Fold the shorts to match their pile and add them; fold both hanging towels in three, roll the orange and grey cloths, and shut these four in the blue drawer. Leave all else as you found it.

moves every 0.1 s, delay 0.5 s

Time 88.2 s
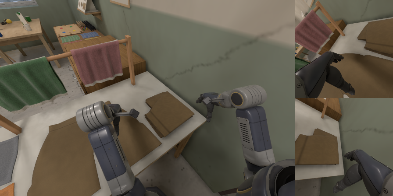C546 R570617340500600500491500600096t515488623i521606624m504606625r487607622l472604602e595620264 L466616322500600500509500400096t515512623i521394624m504394625r487393622l472396602e496616249 E495546

L507492507503504499500e498500508
L510489511504506499500e496501511
L512487514505508498500e495500513
L514483516506510498500e495499515
L516480517507511499500e494499518
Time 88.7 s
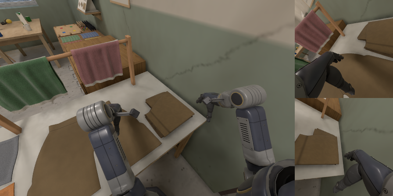C546 R570617340500600499491501600096t515488623i521606624m504606625r487607622l472604602e595619264 L467616323500600501508501400096t515512623i521394624m504394625r487393622l472396602e496616249 E495546

L519477518508513499500e493500520
L520475519509515500500e490499522
L521474519510516501500e487499524
L521474518509517502500e485499525
L521475515509518503500e482498527
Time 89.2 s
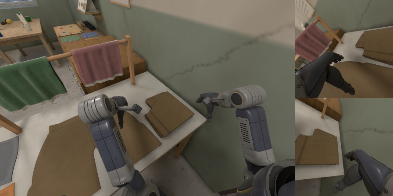C546 R570617340500600499491501600096t515488623i521606624m504606625r487607622l472604602e594620263 L474609331503600509493509401096t515512623i521394624m504394625r487393622l472396602e493616257 E495546

L521477513509519505500e479498527
L519481511508520507500e476498527
L517485509506520509500e472497527
L515492507505520510500e469497525
L511498506503520511500e466497524
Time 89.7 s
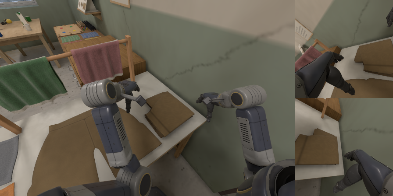C546 R570617340500600499491500600096t515488623i521606624m504606625r487607622l472604602e594620263 L485595342505597524464524410096t515512623i521394624m504394625r487393622l472396602e486615271 E495546

L507505505501519512500e463496523
L501511507499517512500e460495520
L494517511498514510500e457495517
L488520515497509507500e454494514
L482524519495505505500e453494510
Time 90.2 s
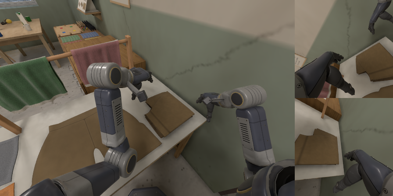C546 R570617340500600500491500600096t515488623i521606624m504606625r487607622l472604602e595620263 L496587349499594534427522436096t515512623i521394624m504394625r487393622l472396602e471613285 E495546

L475525522495500502500e453493506
L469526524495496499500e453493502
L465528525494493497500e454493498
L460530524494491496500e456493494
L456530520494490496500e458493491
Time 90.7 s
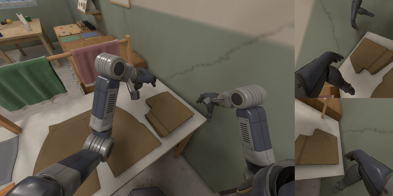C546 R570617340500600499491500600096t515488623i521606624m504606625r487607622l472604602e595619263 L493596355490594531412506452096t515512623i521394624m504394625r487393622l472396602e447610294 E495546

L453530516494489495500e461493488
L452530513495487495500e464494487
L451529510495487496500e468494486
L452527507495487496500e472494486
L455525504496487496500e475494486
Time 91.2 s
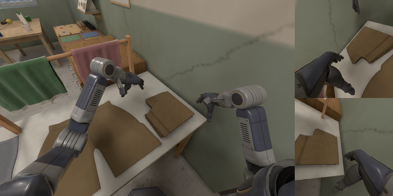C546 R570617340500600500491500600096t515488623i521606624m504606625r487607622l472604602e595619263 L475612368489598519418502443096t515512623i521394624m504394625r487393622l472396602e423606292 E495546

L458523501496488496500e479495486
L462519499497490497500e482495488
L467515498498491497500e486496490
L473512498498492498500e489497492
L480509498499494499500e492497494
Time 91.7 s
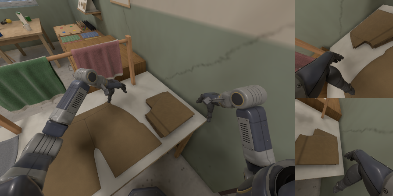C546 R570617340500600500491500600096t515488623i521606624m504606625r487607622l472604602e595620263 L447629374495600506436501423096t515512623i521394624m504394625r487393622l472396602e406603284 E495546

L488506498499497499500e496498497
L494502498
hold
hold
hold
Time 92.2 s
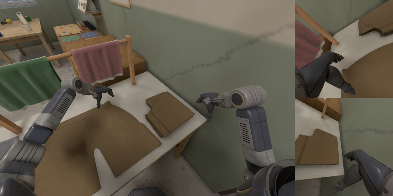C546 R570617340500600499491500600096t515488623i521606624m504606625r487607622l472604602e595619263 L432637373499600500448500414096t515512623i521394624m504394625r487393622l472396602e398601278 E495546

hold
hold
L501499498
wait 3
R495499497500497500500t500508501i500492501m500492500r500492500l500494503 Lt500492501i500508501m500508500r500508500l500506503
R491500495500493500500t500512501i500488501m500488500r500488500l500491505 Lt500489501i500512501m500512500r500512500l500509505
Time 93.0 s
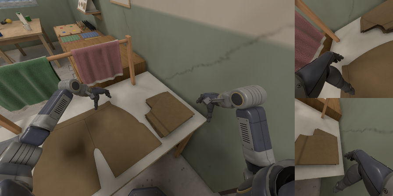C546 R570617340500600499491501600096t515488623i521606624m504606625r487607622l472604602e595620263 L429639373500600500450500414096t515512623i521394624m504394625r487393622l472396602e398601277 E495546

R488500495500491500500t500512501i500487501m500488500r500488500 Lt500488501i500513501m500512500r500512500
R487500495500490500500t500512500i500489500m500488500r500488500l501494503 Lt500488500i500511500m500512500r500512500l501506503
R486500494500489500500t500512500i500489500m500488500r500488500l501492503 Lt500488500i500512500m500512500r500512500l501508503
R486501493500489500500t500504500i500501500m500497500r500494500 L500500500t500498500i500499500m500501500r500506500
R485501493500488500500t500513500i500494500m500497500r500494500l500492501 Lt500487500i500506500m500503500r500506500l500509501
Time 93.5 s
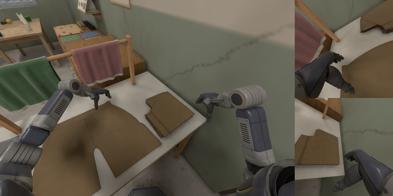C546 R568617339500600499486501599089t515495624i521598626m504600625r488600622l472599605e595620263 L430639373500600500450500414089t515505624i521402626m504400625r488400622l472401605e398601277 E495546

R484502493500487500500t500503500i500497500m500497500l500496500 Lt500497500i500503500m500504500l500504500
R483502493500487500500t500503500i500497500m500495500l500496500 L500500499t500496500i500503500m500505500l500503500
R483503493500487501500t500503500i500499500m500498500 L500501500t500501500i500500499m500501500r500502500l500501500
R483503493500486501500t501519497i500491499m500496499l500499500 L500502500t501484498i500508499m500503499r500501500
R482504493500485500500t500499500i500498500m500498500 L500501500t500499500i500502500m500502500
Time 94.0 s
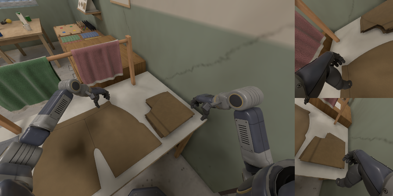C546 R561618336500600499466501594064t515508625i521588626m504588625r488586622l473588609e594620263 L430639373500600500450500414066t515493625i521412626m504411625r488414622l473412609e398601278 E495546

R481505493501485500500e500500502 L500501500t500492499i500505500m500505500
R481505492501485500500 L500501500t499508500i500497500m500501500
R482505492500485500500t500495500 L500502501i500498500
R481506492500484500500 L500502501
R481507493500484501500 L500502501m500499500
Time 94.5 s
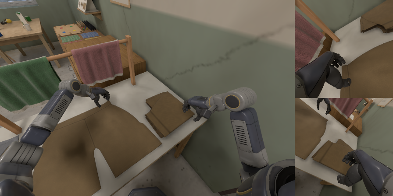C546 R551619333500600499443501582042t516523623i521578625m504582625r488583622l473584609e592621264 L429640374500600500450500414045t516480624i521421625m504418625r488418622l473416609e398601278 E495546

R481508493500484501500 L500502501
R482508493500484500500 L500503501
R482508492500484500500 L500503501
R482509493500484500500 L500503501
R481509493500484500500 L500503501
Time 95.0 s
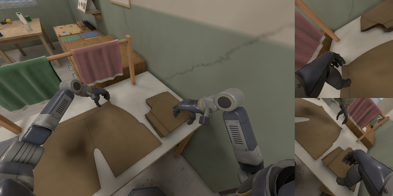C546 R541623329500600500421500562055t515512624i521582626m504582625r488583622l473584609e592621265 L429641375500600500450500414054t515487624i521418625m504419625r488418622l473416609e399601278 E495546

R482509493500484500500 L500503501
R482510492500484500500 L500503501
R482510493500485500500e499497508 L500503501
R482510493500485501500 L500503501
R483510494500485501500 L500503501
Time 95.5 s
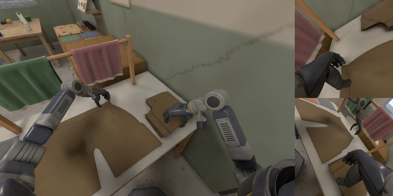C546 R531628326500600500406500535055t515512624i521582626m504582625r488583622l473584609e590622268 L429643376500600500450500414054t515488624i521418625m504418625r488418622l473416609e400601279 E495546

R484510494500485500500 L500504501
R485510494501486500500 L500504501
R485511494501487500500 L500504501
R485513494500487500500 L500504502
R487516494500487500500 L500505502
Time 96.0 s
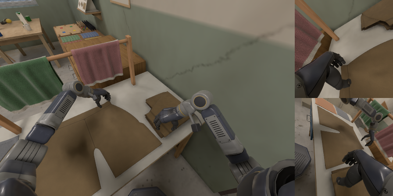C546 R521634323500600499400500506055t515512624i521582626m504582625r488583622l473584609e588621273 L429645377500600500450500414054t515488624i521418625m504418625r488418622l473416609e401602280 E495546

R488517495500488500500 L500506502
R488517495500489501500 L500506502
R488517495500489501500 L500505502
R490517496500490500500 L500505502
R491515496500491500500 L500505502
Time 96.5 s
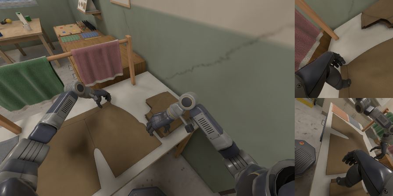C546 R513641320500600500402500480055t515512624i521582626m504582625r488583622l473584609e585620277 L429648378500600500450500414054t515488624i521418625m504418625r488418622l473416609e402602281 E495546

R492513497500492500500 L500505501
R496508498
L500500499
hold
hold
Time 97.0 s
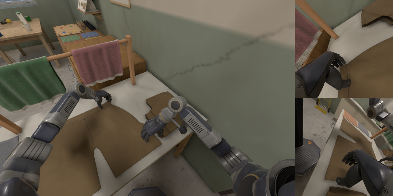C546 R507650318500600499408500461055t515512624i521582626m504582625r488583622l473584609e581620280 L429651380500600500450500414054t515488624i521418625m504418625r488418622l473416609e404603282 E495546

hold
R500499499
hold
R501499498
hold
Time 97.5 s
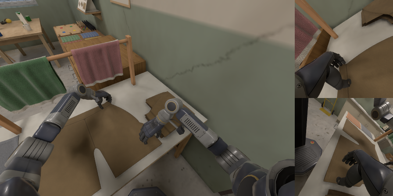C546 R505652318500600499409500458055t515512624i521582626m504582625r488583622l473584609e581620281 L429652380500600500450500414054t515488624i521418625m504418625r488418622l473416609e404603282 E495546

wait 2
E509504
E532514
E563528
E586538
E592541
E575533
hold
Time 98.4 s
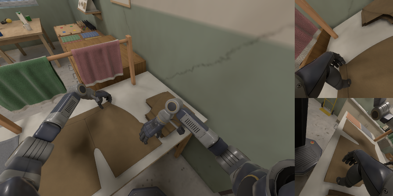C547 R507652317500600499408500460055t515512624i521582626m504582625r488583622l473584609e582620279 L432652382500600500448500415054t515488624i521418625m504418625r488418622l473416609e405603284 E496546

hold
hold
hold
hold
hold
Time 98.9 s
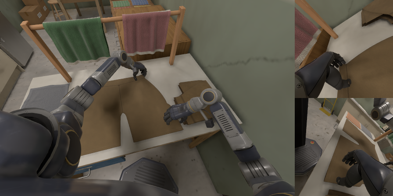C557 R542648309500600499400500500055t515512624i521582626m504582625r488583622l473584609e595617245 L498649398500600500418500443054t515488624i521418625m504418625r488418622l473416609e435599320 E519557

hold
R500504499 L500503499
R500508499e501499500 L500507499
R500510499 L499510499
R500511499 L499511500
R499511499 L500510500
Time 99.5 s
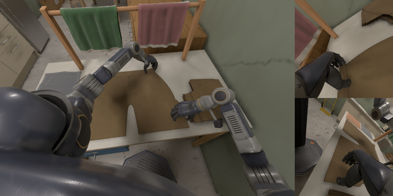C558 R545648308500600500400500504055t515512624i521582626m504582625r488583622l473584609e595617241 L506648399500600500416500446054t515488624i521418625m504418625r488418622l473416609e439599323 E522558

R499509499 L500508499
R500505499 L499504499
hold
L500499499
hold
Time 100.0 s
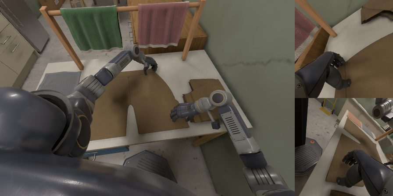C558 R545653308500600500400500504055t515512624i521582626m504582625r488583622l473584609e595617239 L505654399500600500416500446054t515488624i521418625m504418625r488418622l473416609e440600322 E522558

hold
R500500499 L500500499
L500502499
R499501499 L500503499
L500502499
L500502499
R500500499 L500503499
Lm500499501
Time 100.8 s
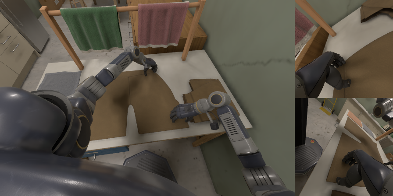C558 R545655308500600500400500504055t515512624i521582626m504582625r488583622l473584609e594618239 L505655399500600500416500446054t515488624i521418625m504418625r488418622l473416609e441601322 E522558

Lt500500501
hold
hold
Rt500505500i500495500m500495500r500495500l500494500 Lt500495500i500505500m500504501r500505500l500505500
hold
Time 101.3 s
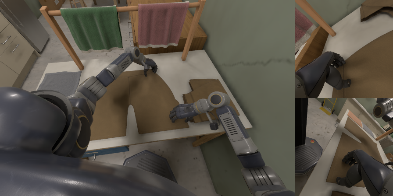C558 R545655308500600500400500504055t515512624i521582626m504582625r488583622l473584609e594618239 L505656400500600500416501446054t515488624i521419625m504419625r488418622l473416609e441601322 E522558

Rt500505500i500495500m500495500r500495500 L499503498i500505500m500505500r500505500l500505500
Rt500504500i500494500m500495500r500495500l500495500 Lt500495500i500505500m500505500r500505500l500505500
Rt500504500i500494500m500495500r500495500l500495500 Lt500495500i500505500m500505500r500505500l500505500
R500500499t500504500i500494500m500495500r500495500l500495500 Li500505500m500505500r500505500l500505500
Rt500504500i500493500m500495500r500495500l500495500 Lt500495500i500505500m500505500r500505500l500505500
Rt500504500i500493500m500495500r500495500l500495500 Lt500494499i500505500m500504500r500505500l500505500
Rt500504500i500493500m500495500r500495500l500495500 L499504499i500505500m500504500r500505500l500505500
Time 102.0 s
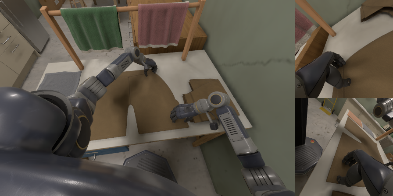C558 R545655308500600500400500504045t515516624i521577626m504576625r488578622l473579609e594618239 L506656400501600500416501446047t515485625i521423625m504423625r488423622l473421609e441601322 E522558

R500501499t500504500i500493500m500495500r500495500l500495500 Lt500493500i500505500m500504501r500505500l500505500
Rt500504500i500493500m500495500r500495500l500495500 L499503498i500505500m500504501r500505500l500505500
Rt500505500i500493500m500495500r500495500l500495500 Lt500495500i500506500m500504500r500505500l500505500
R500501500t500505500i500493499m500495500r500495500l500495500 Lt500493500i500506500m500505500r500505500l500505500
Rt500505500i500492499m500495500r500495500l500495500 Lt501493500i500506500m500505500r500505500l500505500
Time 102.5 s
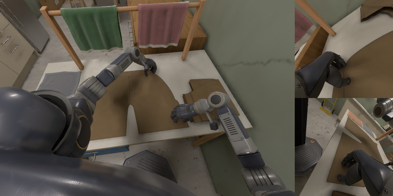C558 R545656308500600500400500504030t515522624i521566626m504568625r488570622l472570609e594618239 L506656400500600500416500446037t515482625i521430625m504430625r488430622l473429609e441601322 E522558

Rt500505500i500493499m500495500r500494500l500495500 Lt501493499i500506499m499505500r500505500l500505500
R500501499t500505500i500494500m500494500r500494500l500495500 Lt500492499i500507499m499505500r500505500l500505500
Rt500506500i500495500m500494500r500494500l500495500 Lt500492499i500506500m500505500r500506500l500505500
Rt500507500i500494499m500494500r500494500l500495500 Lm500504500r500506500l500505500
Rt500508499m500494499r500494500l500495500 Lt500493499i500505500m500504500r500506500l500505500
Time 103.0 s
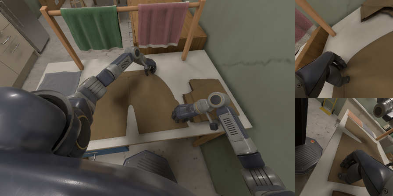C558 R545656308500600500400500504016t515528625i521557626m504561626r488562622l472563609e594618239 L506656400501600500416501446025t515477625i521437626m505436625r488438622l472437609e441601322 E522558

Rt500508499m500493499r500494500l501495500 Lt500493499i500506499m500504500r500506500l500506500
Rt500508499m500493499r500494500l501495500 Lt500493499i500506499m500504500r500506500l501506500
Lt500493499i500506499m500504500
Rt500508499l500497500 Lt500498499i500505499m500504500
Rt501509499m500497499 Lt500499500i500505499m500504501
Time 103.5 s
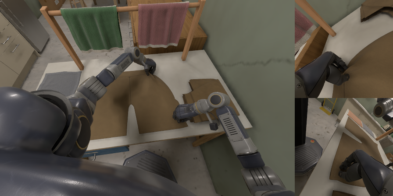C558 R545656308500600500400500504003t515533625i521549625m504554626r488553622l472555609e594618239 L506656400500600500416501446013t515471625i521444626m504443625r488446622l472445609e441601322 E522558

Rt501509499 Lm500504501
Rt501510499 L498504498m500505500
Rt503521492i499491496m501493497 Lt501487497i499505498m500502499
Rt505536481i497482491m501490494 Lt503469489i498513494m501506496
Rt507548471i496476486m502488492 Lt506456478i497521489m501510494
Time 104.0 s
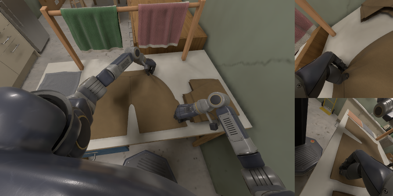C558 R545656308500600500400500504000t514538626i521547625m504549626r488547622l472549609e594618239 L506656400500600500416501446005t515469625i521451625m504449625r488453622l473451609e441601322 E522558

R499500500t508546473i496477487 L499504499t507454475i497523487m501512493
hold
R500501500t508539476
Rm503487493 Li497525486
Lt506455475m500513493
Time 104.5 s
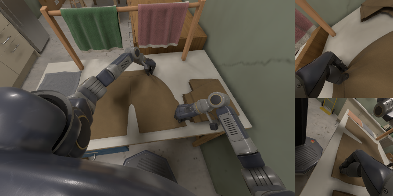C558 R545656308500600500400500504000t513544624i522547625m504546625r488547622l472549609e594618239 L505656400500600500416500446001t515468625i521452625m504450625r488453622l473451609e441601322 E522558

hold
R500501499
hold
hold
hold
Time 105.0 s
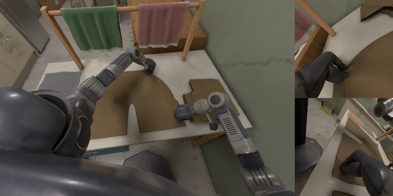C558 R545656308500600500400500504000t513550623i522548625m503547625r488547622l472549609e594618239 L505656400500600500416500446000t515466625i521451625m505450625r488453622l473451609e441601322 E522558

L500505498
hold
L500504498
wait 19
R498497499 L498500497
R496492499 L497496497
R495487499 L495492497
R495485498 L494488498
R495486497 L495487497
R496488497 L497489498
R498493499t501493501i500503501m501503500r500504500l500504500 L498494499
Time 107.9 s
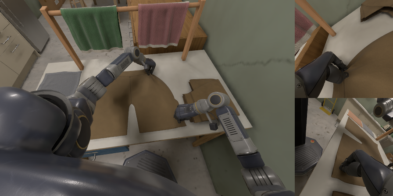C558 R544655308500600499400500504000t513550623i522548625m503548625r488547622l472549609e594618239 L505656399500600500416500446000t515466624i521451625m506450626r488453622l473451609e440601322 E522558

R499498499m500503500
Rt500493500i501502501l500504500 L500499499
Rt500497499
Rt500500499i500498500
Rt500499500i501500500
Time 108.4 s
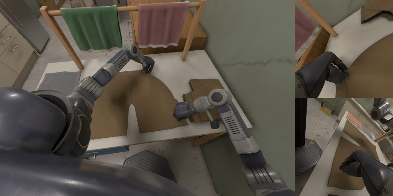C558 R543648307500600500400500504000t513549623i522549625m503548625r488547622l472549609e595617241 L503651399500600500416500446000t515466625i521451625m506450626r488453622l473451609e438600321 E522558

hold
Rt501500499i500499500m499502501
Rt500496500i500502501m498505502r500503500l499503501
R500500500t500482502i501514503m499516503r499513501l496514502
R501501500t500467502i501529502m498531503r500525501l499525501
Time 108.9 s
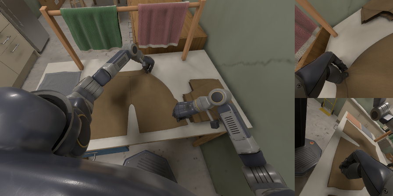C558 R542649307500600500400500504000t514546622i523551626m503549625r488550622l472553609e595617241 L503651398500600500416500446000t515466625i521451625m506450626r488453622l473451609e438600321 E522558

R501502500501499500500t500466501i500530500m500530500r498532500l500526500
R501502499m501519498r501521499
R501502499t501490499i498512497m502509497r501511498l502511498
R501502499t501497500i498505498m502503499r501503499
R501502500
R502502500l501502500
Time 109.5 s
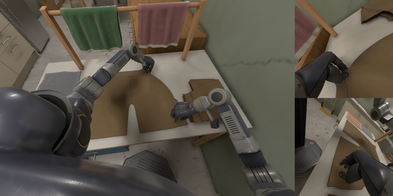C558 R543649308500600500400500504042t514519624i524575630m501576628r487573623l470575611e594617241 L503651398500600500416500446000t515466625i521451625m506450626r488453622l473451609e438600321 E522558

Rt500501501i499499499m501500500
R501501499
R501502499
R501502499
R501502500
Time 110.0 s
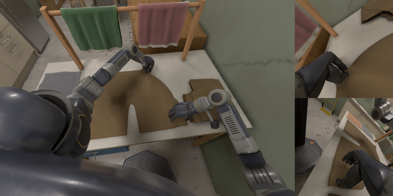C558 R543650308500600500400500503062t515508624i522585626m503585626r487584622l472587609e594617241 L503651398500600500416500446000t515466625i521451625m506450626r488453622l473451609e438600321 E522558

R501502500
R501501499
hold
hold
R500500499
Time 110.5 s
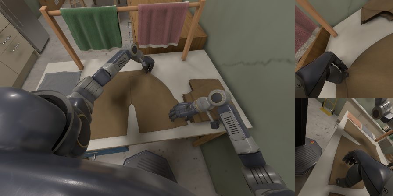C558 R544652308500600500400500503060t515509625i521584625m504585626r487584622l473587609e594617240 L503651398500600500416500446000t515466625i521451625m506450626r488453622l473451609e438600321 E522558

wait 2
R500503499
R500507499
R500510499
R501509499
R501505499
R500501499
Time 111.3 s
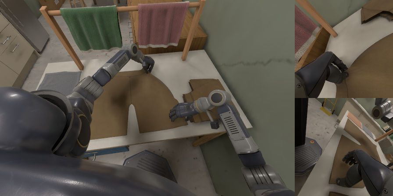C558 R544653308500600500400500503060t515509625i521584625m504585626r487584622l473587609e594618240 L503651398500600500416500446000t515466625i521451625m506450626r488453622l473451609e438600321 E522558

hold
Rm500499499
hold
R500501499
Rm499499500
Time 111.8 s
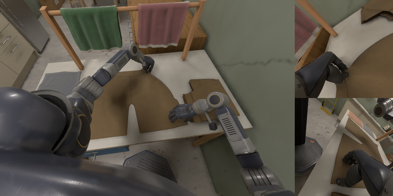C558 R544656308500600500400500503060t515509625i521584625m504584625r487584622l473587609e593619239 L503651399500600500416500446000t515466625i521451625m506450626r488453622l473451609e438600321 E522558

R500501499
hold
hold
R500502499 L500499499
hold
Rt501500499
hold
Rt501501500m500500501
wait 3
Ri500501500
hold
Rm500501500
R500503499
hold
hold
Rt500505500i500495500m500495500r500495500l500496500
R500502499
Ri500495500r500495500
Rt500505500i500495500m500495500r500495500l500497500
R501503499i500495500m500495500r500495500l500497500
Rt500504500i500495500r500495500l500497500
Rt500505500i500495500m500495500r500495500l500497500
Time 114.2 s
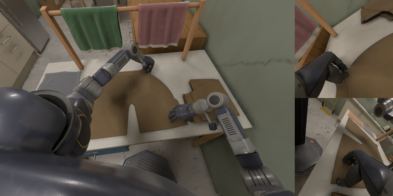C558 R544656308499600501400499503058t515510624i521583625m504583625r487582622l473585610e593619239 L503651399500600500416500446000t515466625i521451625m506450626r488453622l473451609e438600322 E522558

Ri500495500m500495500r500495500l500497500
Rt500505500i500495500r500495500l500497500
Rt500505500i500495500m500495500r500495500l500497500
Rt500505500i500495500m500495500r500495500l500497500
R501502499t500505500i500495500m500495500r500495500l500496500
